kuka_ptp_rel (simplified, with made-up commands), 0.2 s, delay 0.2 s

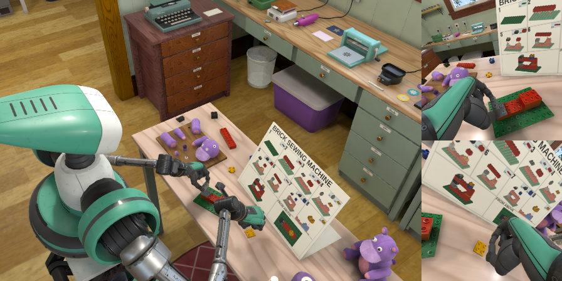R joints 25 46 -44 114 15 -77 64, 450 -203 53, 0 0 -100, 97 -24 0, 0, tips 17 40 106, 19 51 108, 6 44 68, -10 41 60, -22 40 55. L joints 15 29 -47 121 -5 -76 85, 413 42 71, 19 -35 -92, -93 -37 -5, 13, tips 15 -28 124, 16 -68 125, 7 -45 62, -10 -42 56, -22 -41 51. Torso joints 307. Base. Camera -124 -786 1254, 41 59 -69, 82 -58 -1

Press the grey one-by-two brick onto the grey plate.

R: SET_index({index_x -0.5, index_y -1.4, index_z 0.0})
L: PTP_REL {A1 -0.31, A2 0.55, A3 -0.11, A4 -0.61, A5 0.83, A6 1.58, A7 -0.57}
L: GRIP(0.0)
